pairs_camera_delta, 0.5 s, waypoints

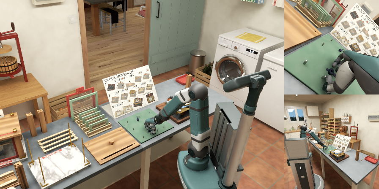R 51 254 1825, -5 85 52, -58 -45 68, 19, tips 17 23 107, 17 71 108, 7 43 74. Base. Camera 1186, 3 -85 -53

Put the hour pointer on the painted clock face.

position x=+0 y=+1 z=+0 rotation rx=+0.1 ry=-0.1 rz=-0.1 grip=-9 thumb thumb_x=+1 thumb_y=+5 thumb_z=+0 index index_x=+1 index_y=-9 index_z=+0 middle middle_x=+0 middle_y=+0 middle_z=+0 | base forward=+0 left=+0 turn_left=+0.0
